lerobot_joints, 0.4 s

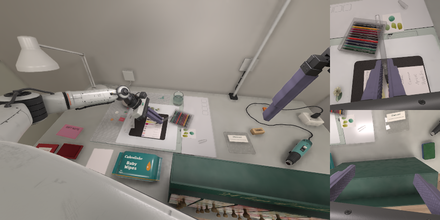R joints 123 47 -95 108 -63 101 -117, 390 -201 399, 0 0 -100, 0 -100 0, 128. L joints 55 54 -79 81 -66 45 -70, 515 198 55, 19 -65 -74, -96 -27 -1, 11. Torso joints 395. Base. Head 21 49. Camera 143 28 611, 62 24 -75, 36 -93 0
{"right_j1.pos": 122.6, "right_j2.pos": 46.7, "right_j3.pos": -94.6, "right_j4.pos": 108.0, "right_j5.pos": -62.5, "right_j6.pos": 101.2, "right_j7.pos": -116.9, "right_grip.pos": 100, "left_j1.pos": 54.7, "left_j2.pos": 54.2, "left_j3.pos": -79.2, "left_j4.pos": 81.5, "left_j5.pos": -65.6, "left_j6.pos": 45.2, "left_j7.pos": -69.9, "left_grip.pos": 9, "t1.pos": 395.1, "forward.pos": 0.0, "left.pos": 0.0, "turn_left.pos": 0.0, "pan.pos": 20.9, "tilt.pos": 48.7}

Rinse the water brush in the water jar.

{"right_j1.pos": 122.6, "right_j2.pos": 46.7, "right_j3.pos": -94.6, "right_j4.pos": 108.0, "right_j5.pos": -62.5, "right_j6.pos": 101.2, "right_j7.pos": -116.9, "right_grip.pos": 100, "left_j1.pos": 52.9, "left_j2.pos": 58.7, "left_j3.pos": -77.3, "left_j4.pos": 82.3, "left_j5.pos": -62.7, "left_j6.pos": 47.2, "left_j7.pos": -74.3, "left_grip.pos": 7, "t1.pos": 395.1, "forward.pos": -0.2, "left.pos": 0.0, "turn_left.pos": 0.0, "pan.pos": 20.9, "tilt.pos": 48.7}
